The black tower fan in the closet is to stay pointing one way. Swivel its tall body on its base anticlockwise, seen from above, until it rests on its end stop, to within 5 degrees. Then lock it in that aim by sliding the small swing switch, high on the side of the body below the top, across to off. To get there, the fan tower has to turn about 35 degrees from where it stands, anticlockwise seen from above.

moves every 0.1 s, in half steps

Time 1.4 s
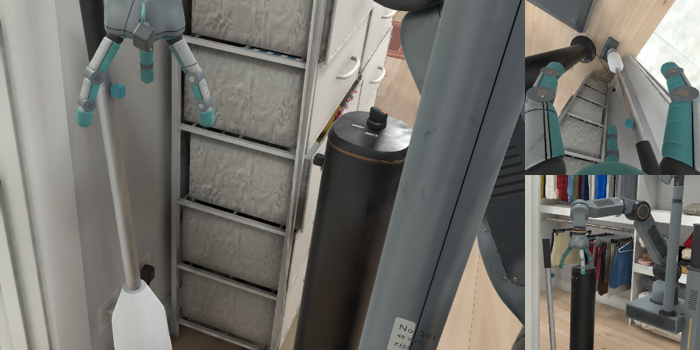C533 R470586418500600500407500536142t500418647i571541647m429541647e533523371

R502498500
R510496502500504500500
R522494507500508500500
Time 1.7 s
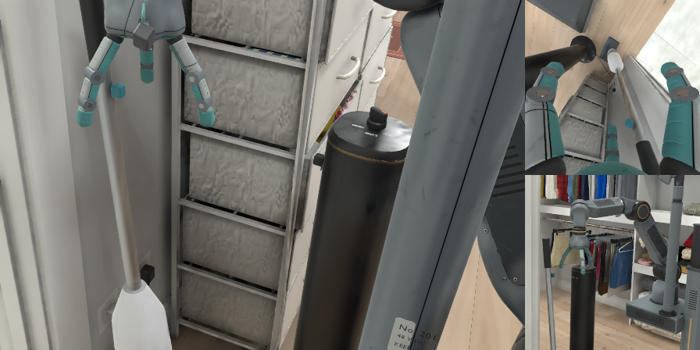C533 R470586418500600500407500536142t500418647i571541647m429541647e534523371

R549490514500520500500
R579484523500534500500
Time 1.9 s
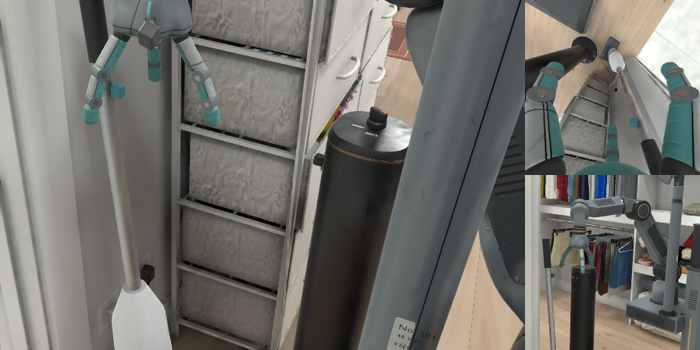C533 R473586419500600500408500540142t500418647i571541647m429541647e535522371

R609480531500552500500
R627478537500566500500
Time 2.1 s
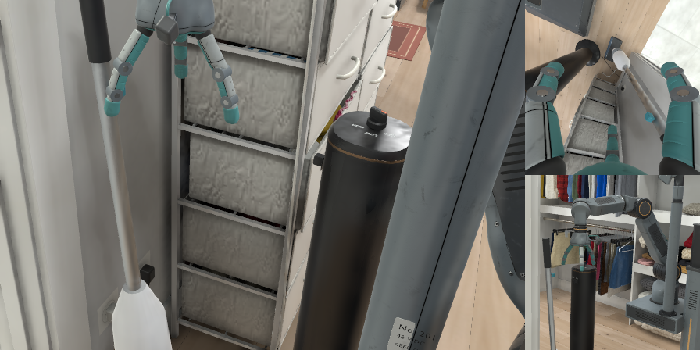C533 R481584421500600500414500551142t500418647i571541647m429541647e541519370

R634480540500578500500
R638484542500582500500
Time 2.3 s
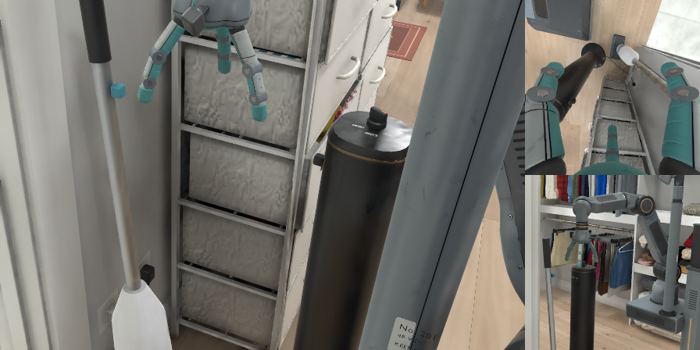C533 R492583425500600500427500568142t500418647i571541647m429541647e548515369

R638486542500584500500
R640488542500586498500
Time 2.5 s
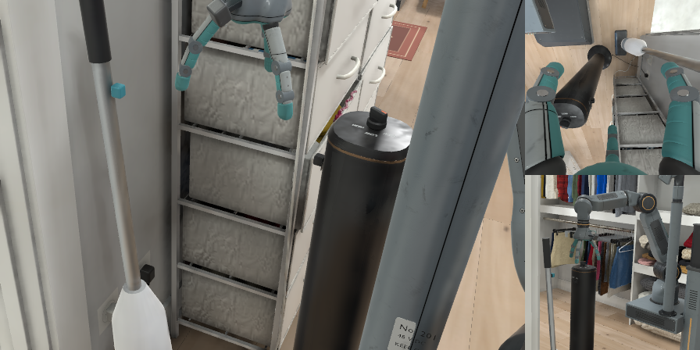C533 R503582428499600500446500584142t500418647i571541647m429541647e554513368

R640490540500586498500
R640492540500586498500
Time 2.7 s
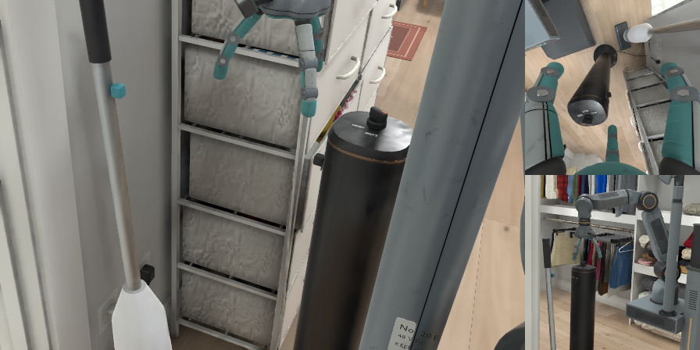C533 R515581432500600500468500595142t500418647i571541647m429541647e559511367

R640494540500584498500
R638494542500584498500
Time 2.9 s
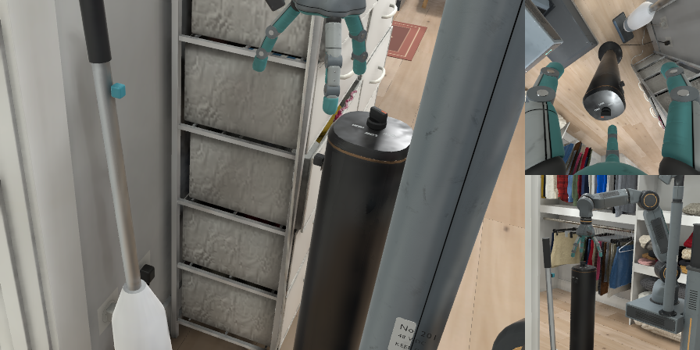C533 R527581435500600500493500600142t500418647i571541647m429541647e564510366

R634496540500578498500
R629498537502566498500
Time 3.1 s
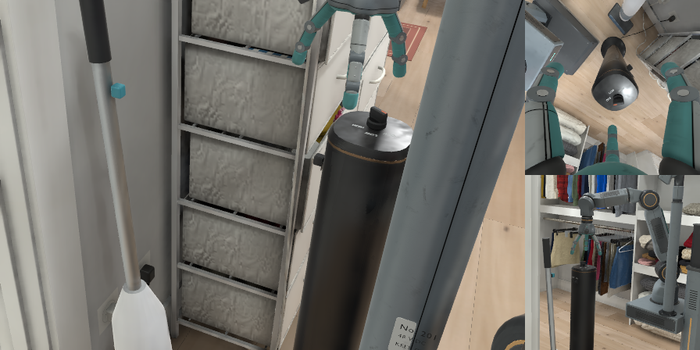C533 R538580439500600500517500599142t500418647i571541647m429541647e568510366

R609498531502550498500
R581498523502534500500
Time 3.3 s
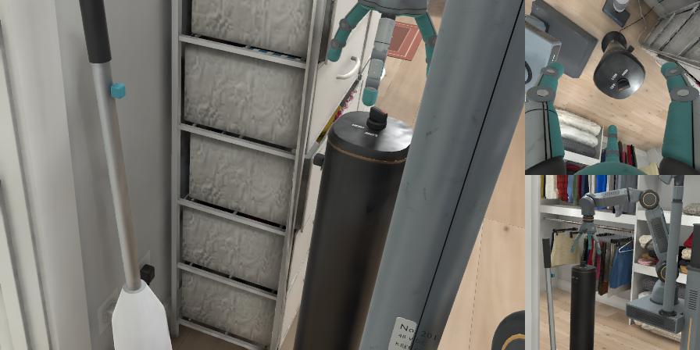C533 R548580441500600500533500594142t500418647i571541647m429541647e571510366

R547498514500520500500
R524498507
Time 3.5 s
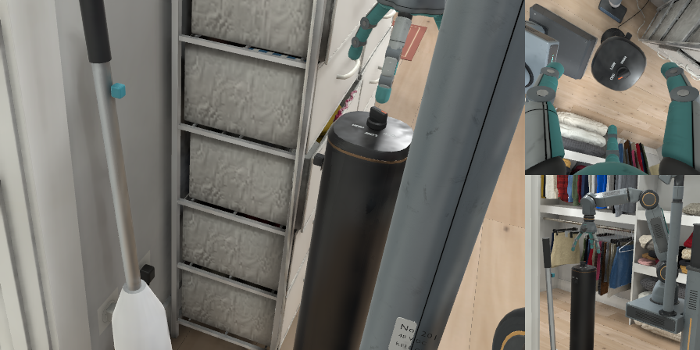C533 R553580443499600500540500592142t500418647i571541647m429541647e572510367

hold
hold
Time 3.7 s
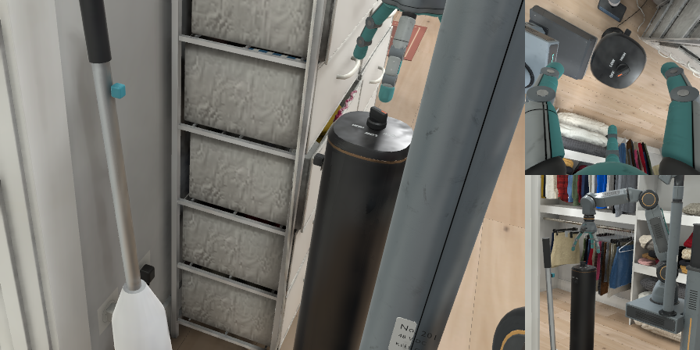C533 R554580443500600500541500591142t500418647i571541647m429541647e572510367

hold
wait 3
R502496498
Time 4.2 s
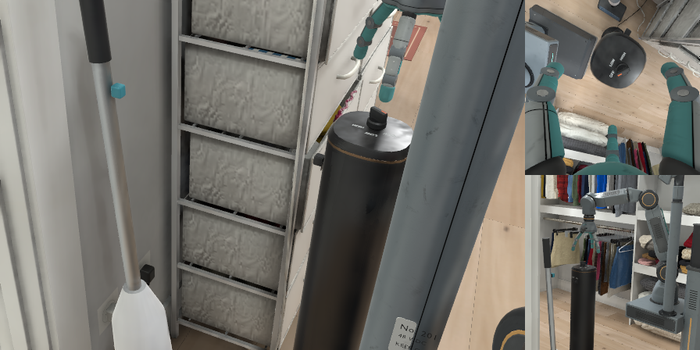C533 R554580443500600500541500591142t500418647i571541647m429541647e572510367

hold
hold
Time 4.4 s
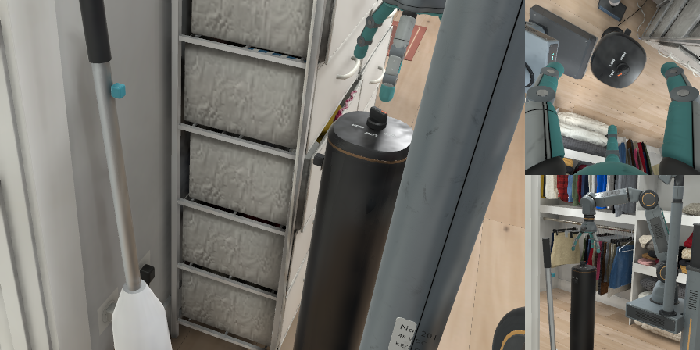C533 R554580443500600500541500591142t500418647i571541647m429541647e572510367

hold
R500500500
R498510502
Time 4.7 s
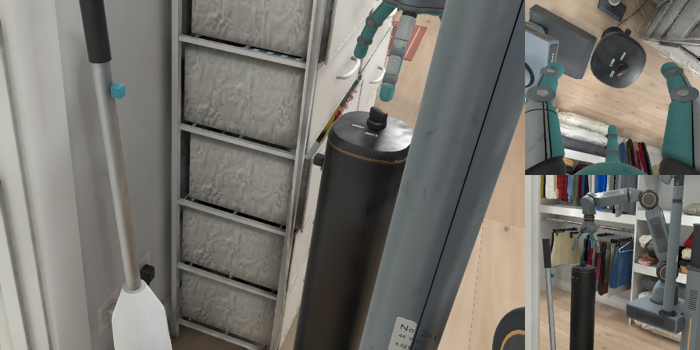C533 R554580443500600500541500591142t500418647i571541647m429541647e572510367

R492522504
R486548509500498500500
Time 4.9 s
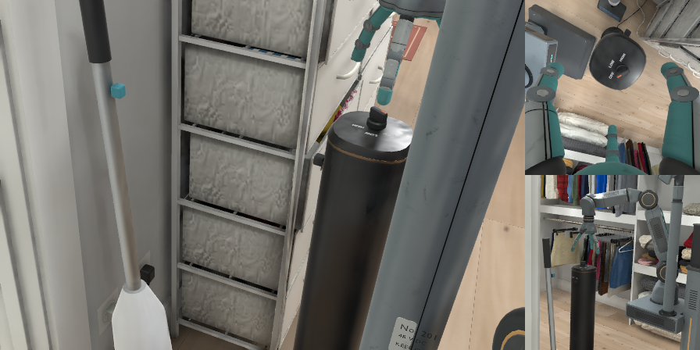C533 R553582444500600500541500591142t500418647i571541647m429541647e572510368

R479570513
R481590515
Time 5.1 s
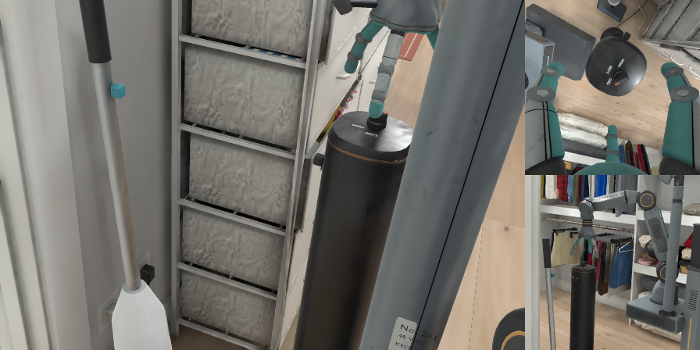C533 R551588445500600500540500592142t500418647i571541647m429541647e571511370

R486600511500498500500
R492600506
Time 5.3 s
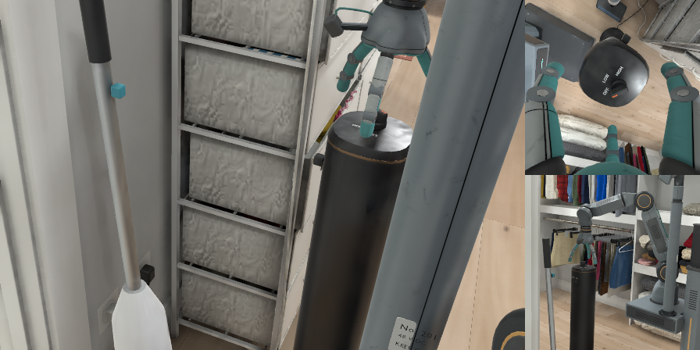C533 R550597446500600500540500592142t500418647i571541647m429541647e570512373

R496594502
R500572500
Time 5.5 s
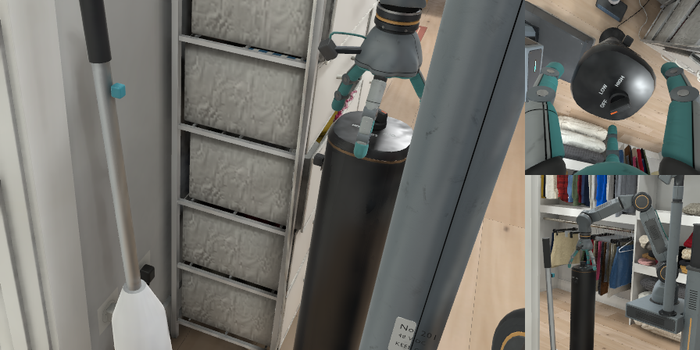C533 R550605446500600500539500592142t500418647i571541647m429541647e569513375

R502550498
R502526498
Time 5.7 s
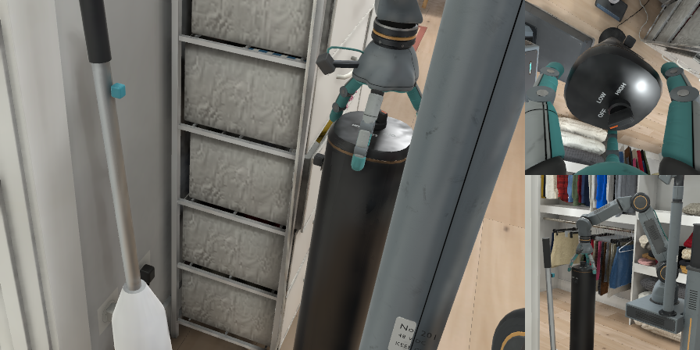C533 R550609446500600500539500592142t500418647i571541647m429541647e568514377

hold
hold
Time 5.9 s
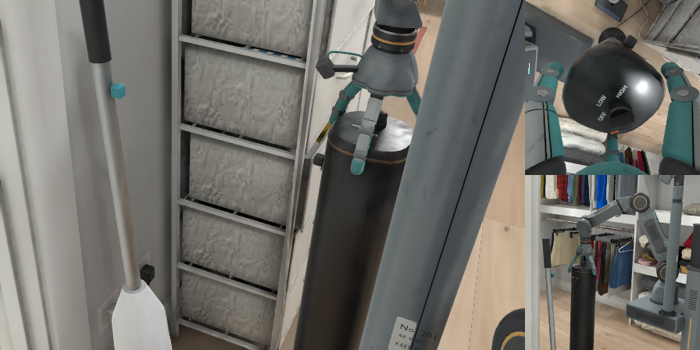C533 R550610446500600500539500592142t500418647i571541647m429541647e568514377

hold
Rt500505500i495497500m505497500
Rt500512500i490494500m510494500
Ri490494500m510494500
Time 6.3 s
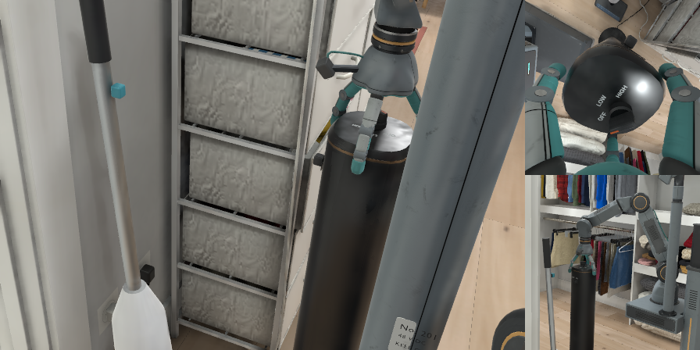C533 R550610446500600500539500592137t500423647i567538647m434538647e568514377

Rt500510500i503502500m509495500
Rt500504500i502502501m500501500
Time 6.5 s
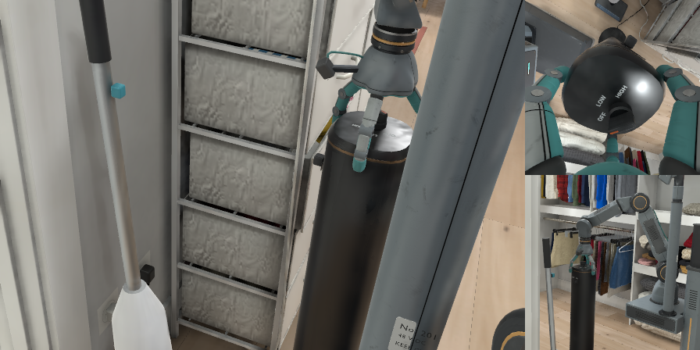C533 R550610446500600500539500592130t500429647i565537646m437536646e568514378

Rt500503502i485492503m512494503
Rt500512503i468482502m524486503
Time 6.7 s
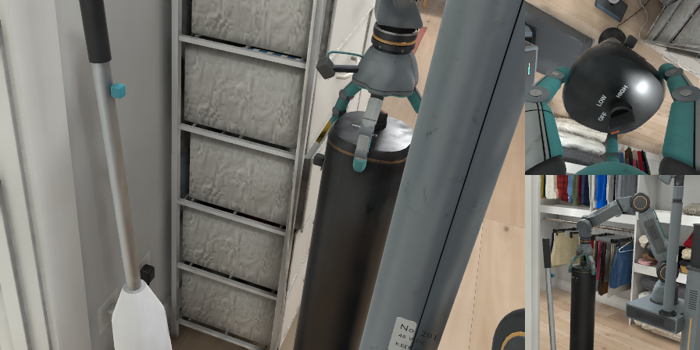C533 R550610446500600500539500592131t500429647i566538647m437536647e568514377

Rt500521503i461478500m535481501
Ri466481501
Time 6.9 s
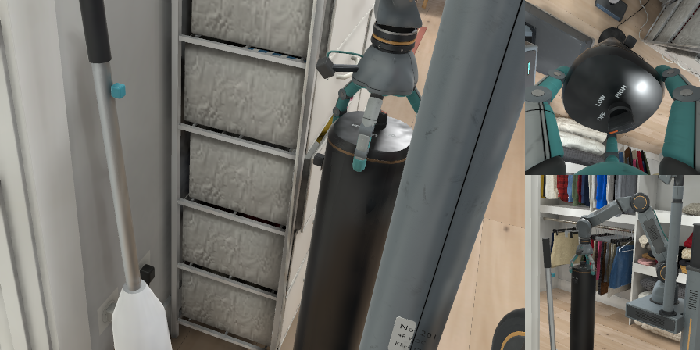C533 R550610446500600500539500592127t500429648i563535647m437534647e568514378

R502500498502496500500i466482501
R502500498502488500500
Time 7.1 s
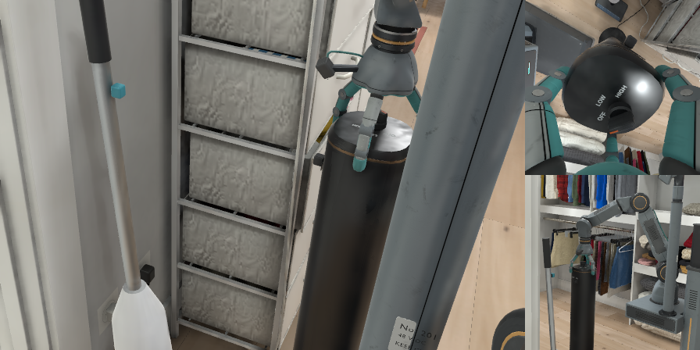C533 R550610446500600500539500592127t500430648i563535647m437534647e568514378

R502500498502474500500
R502498498500462500500m535484501
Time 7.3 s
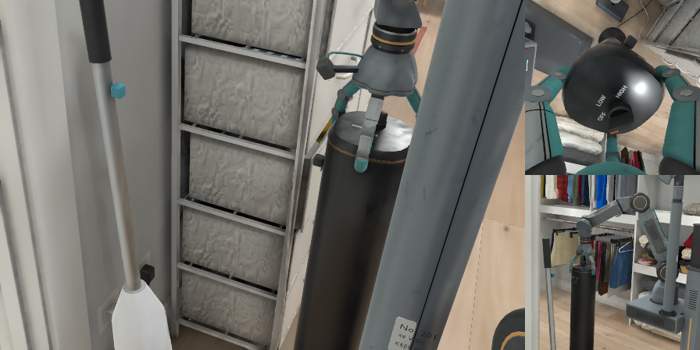C533 R550610446500600500534500594127t500430648i563536647m437534647e568514377

R502498498500454500500
R502500498502452500500
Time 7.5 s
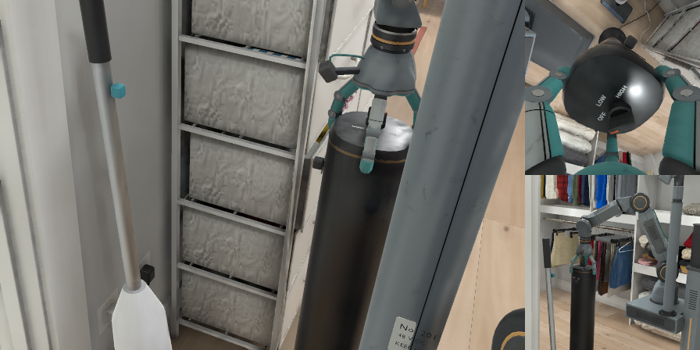C533 R550610446500600499522500598127t500430648i563536647m437535647e568514378

R502500498502450500500
R502498498502450500500
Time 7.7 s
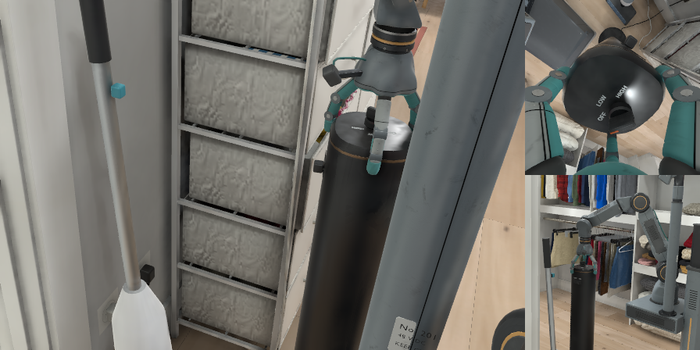C533 R550610446500600500508500600127t500430648i563536647m437535647e568514377

R502498500500450500500
R502498498500452502500
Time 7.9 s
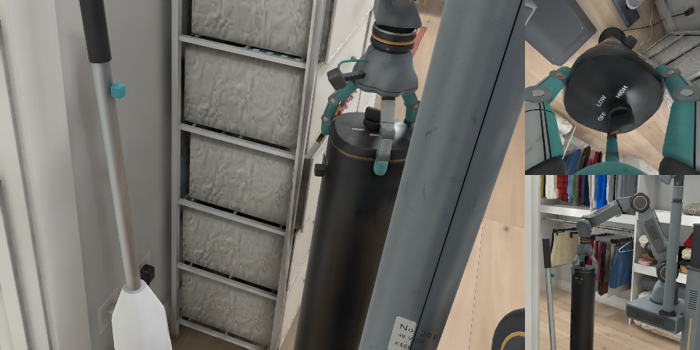C533 R550610446500600500494500600127t500430648i563536647m437535647e568514377

R502500498500462502500
R502500498502472500500
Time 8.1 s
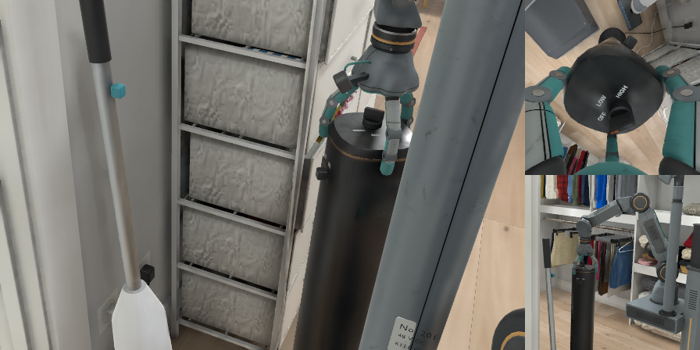C533 R550610446500600500481500598127t500430648i563536647m437535647e568514378

R502498498502484500500
Ri467480501m536485501
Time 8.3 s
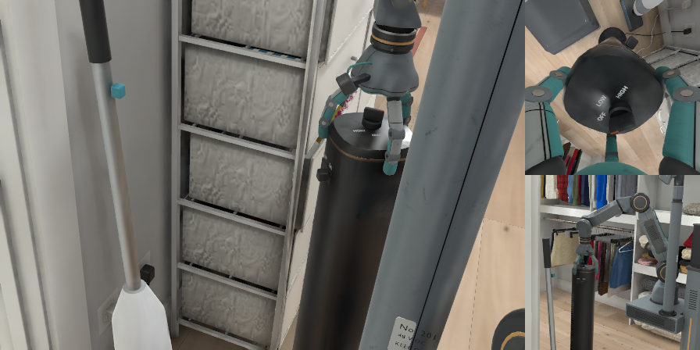C533 R550610446501600500476500597127t500430648i562537647m436533647e568514377

hold
Ri468478501m538488501
hold
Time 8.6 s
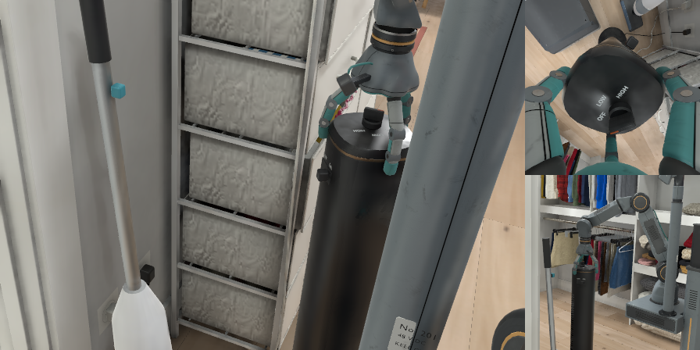C533 R550610446500600500476500597127t500431648i562537647m437534647e568514377

hold
Rt500510502i484489503m519493503
R502496498t500499500i499500500m500499500
R502490498498496500500t500498500i502501500m498501500
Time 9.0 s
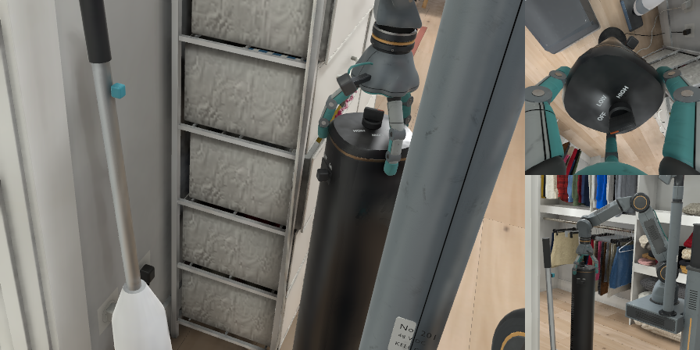C533 R550610446500600500476500597129t500429648i563538647m435534647e568514377

R500482500t500496500i503502500m497502500
R494468502494496496500t500492500i506503500m493505500
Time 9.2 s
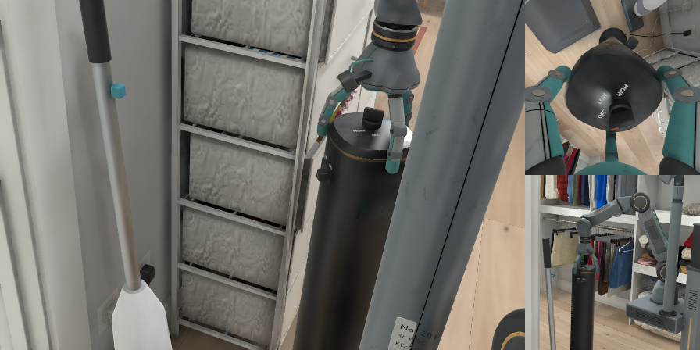C533 R550608446501600499475501597134t500427648i565539647m433535647e568514377

R484456505492498494500t500490499i506503500m494506500
R463454512488498490500t500493499i504501500m497504500
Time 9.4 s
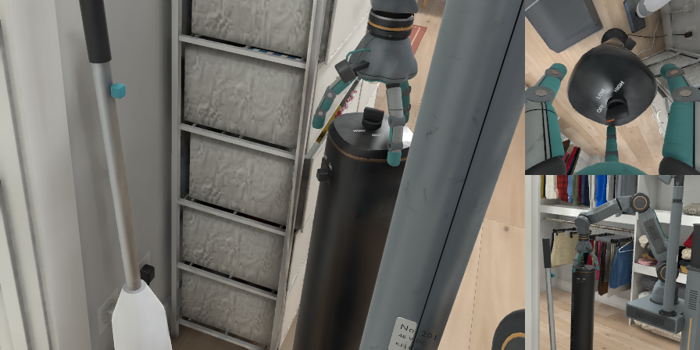C533 R548605447503600497475504597142t500420647i570542646m428539646e568514378

R445462518487498487500m500502500
R425484523485498485500
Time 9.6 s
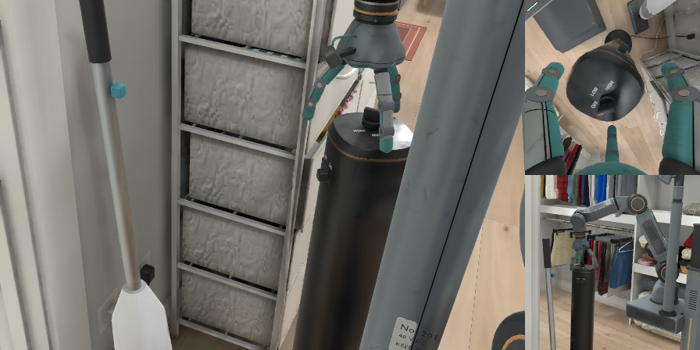C533 R543602448507600493474509596142t500418647i571541646m428540646e565516380

R413508522483500485500
R415536519485500487500
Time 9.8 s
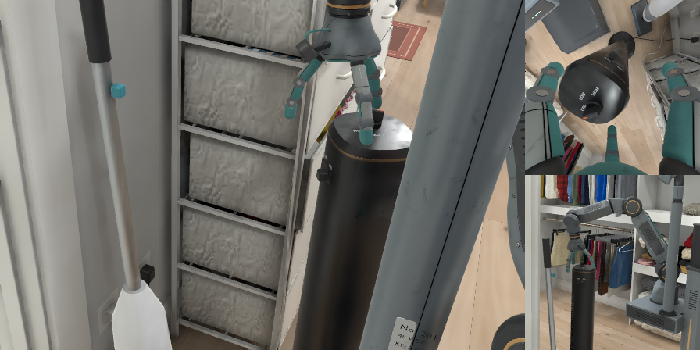C533 R536603450511599488475515596142t500418647i571541646m429540646e560520386

R425558511487498487500
R448572500488498490500
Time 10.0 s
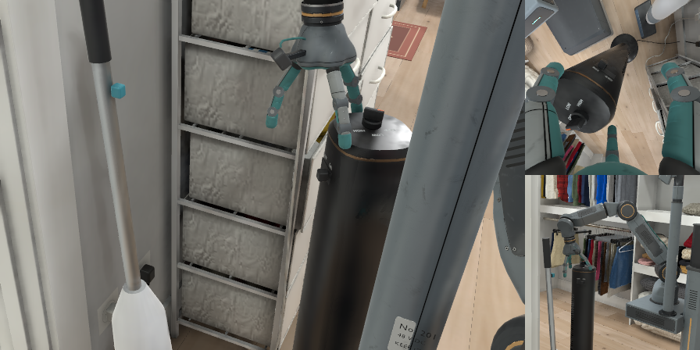C533 R530608451515598484475520595142t500418647i571541646m429540646e554525391

R470578493
R490574490494500496500
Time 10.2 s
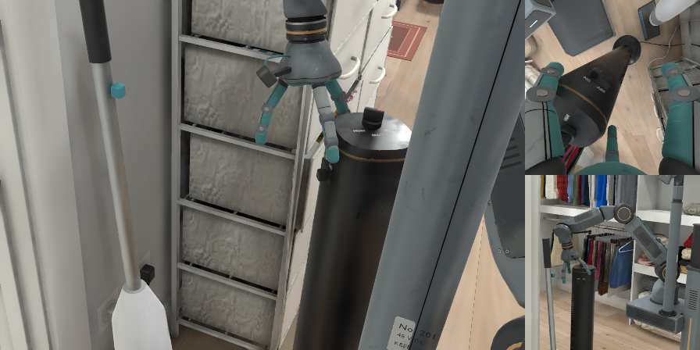C533 R528614450517597482475522594142t500418647i571541646m429540646e551528395

R504564488
R509546484
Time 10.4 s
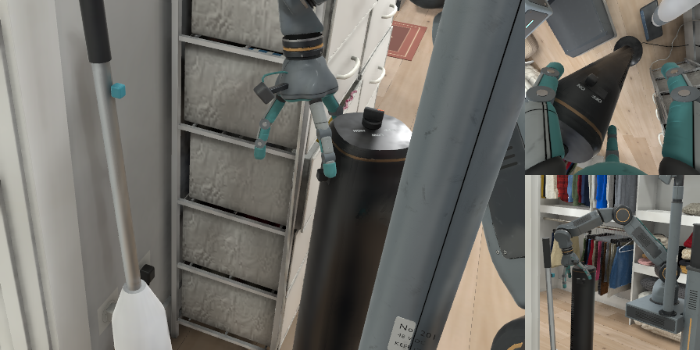C533 R528619450518596480475524594142t500418647i571541646m429540646e550530396

R511528482
R507512480
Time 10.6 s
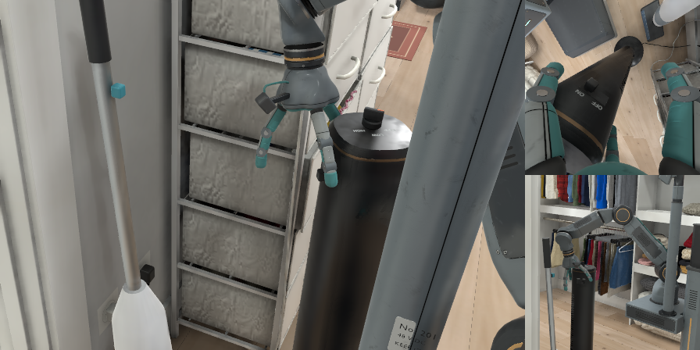C533 R529622448518596480475524594142t500418647i571541646m428541646e550530396

R505504482
R503500482m501499501
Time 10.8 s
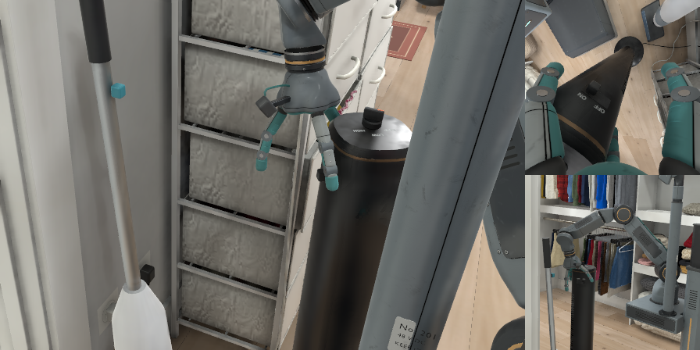C533 R529623447518597481475523594142t500418647i571541646m427545645e550529395

R503498484
Rm503494502
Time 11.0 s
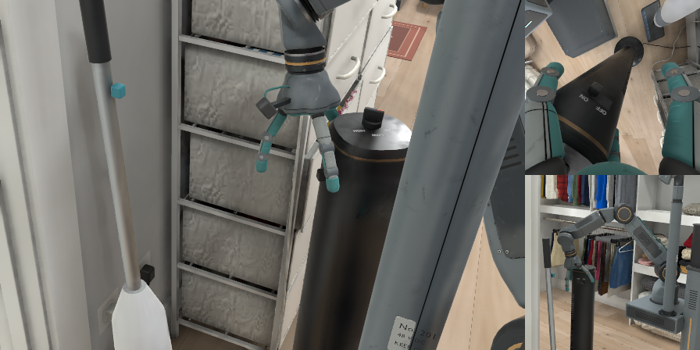C533 R529623446518597481474523594142t500418647i571541646m427547644e550529394

Rm504493503
Rm504492503
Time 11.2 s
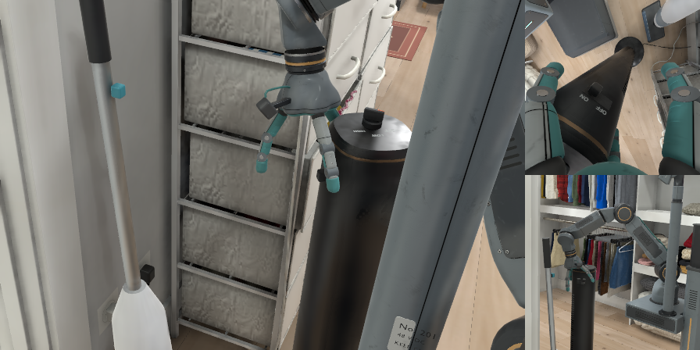C533 R529623446518597481474523594142t500418647i571541646m427547644e550528394

Rm504491504
Rm505490504
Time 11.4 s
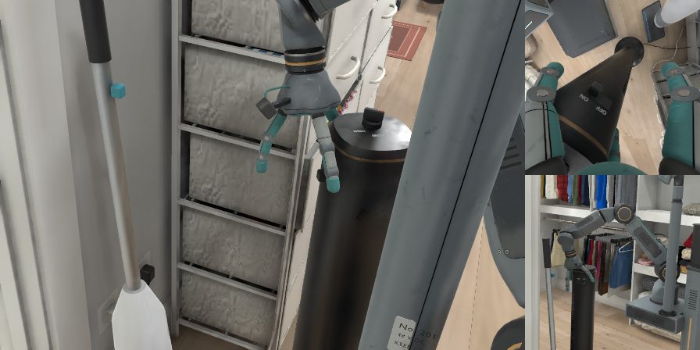C533 R529623446518596481474523594142t500418647i571541646m427546645e550528394

Rm505489504
Rt500504500m505488504
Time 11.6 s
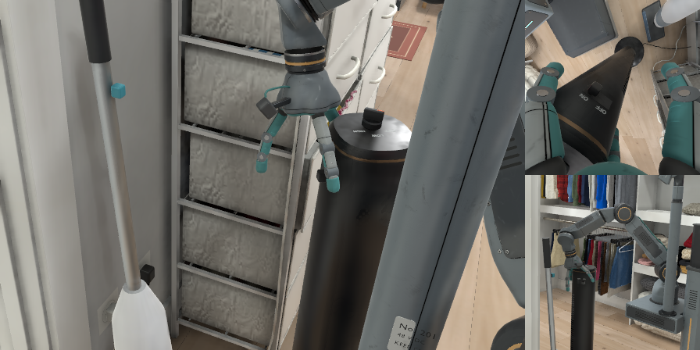C533 R529622446518597481474523594142t500418647i571541646m428546645e550528394

Rt500506501
Rt500528507
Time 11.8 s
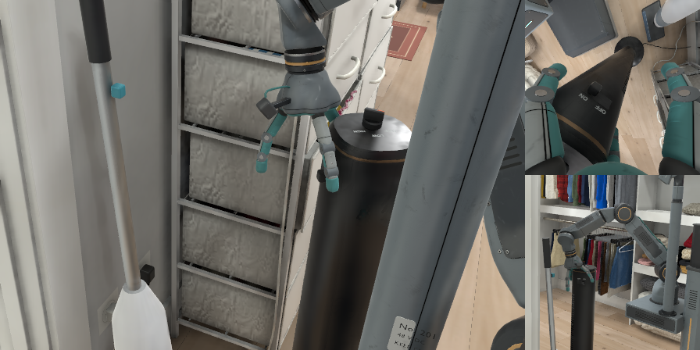C533 R529622446518597481474523594142t500423647i571541646m427545645e550528394

Rt500531506
Rt500531505
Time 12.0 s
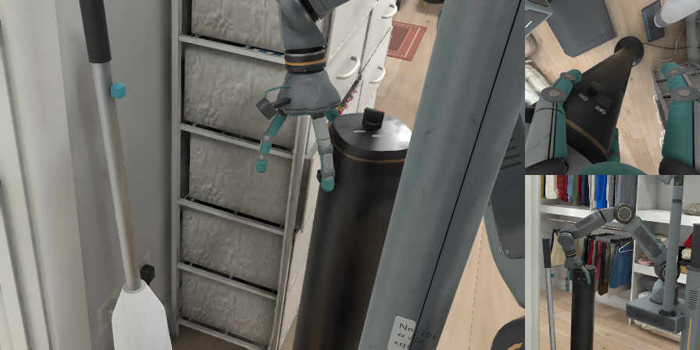C533 R529622446518597481474523594131t500446653i571541646m427545645e550528394

Rt500531500
Rt500524498
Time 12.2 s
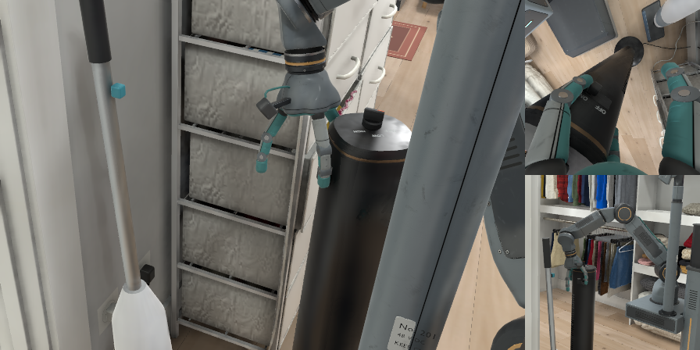C533 R529622446518597481474523594122t500460654i571541646m428546645e550528394

Rt500519497
Rt500522495
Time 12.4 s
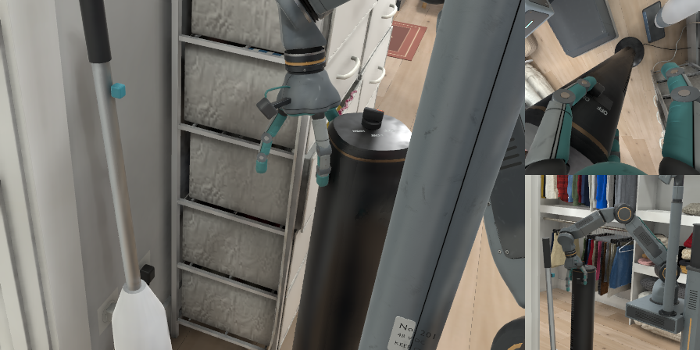C533 R529622446518596481473524593120t500464653i571541646m427547644e550528394

Rt500528493
Rt500529491
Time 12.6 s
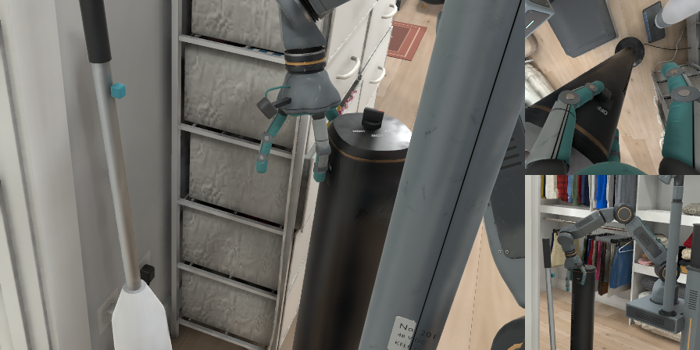C533 R529622446518596480473524593108t500482650i571541646m427546645e550528394

Rt500524490
Rt500511493
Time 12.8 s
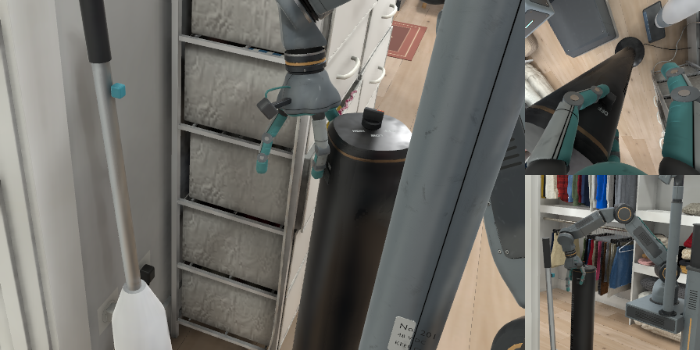C533 R529623446518596480473524593106t500487648i571541646m426546644e550528394

Rt500503496
Rt500496497
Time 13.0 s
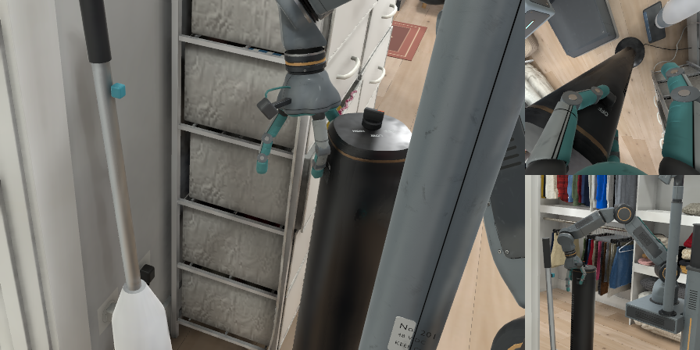C533 R529623446518596480473524593106t500486647i571541646m425546644e550529394

Rt500498499m504494503
R496498494t500502501m501500500
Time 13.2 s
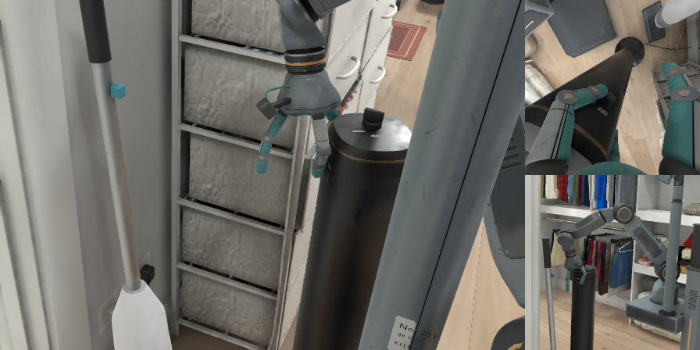C533 R529623446518596481474524593108t500483646i571541646m426545644e550528394

R494498492t500502502m500501500
R490498492t500499501
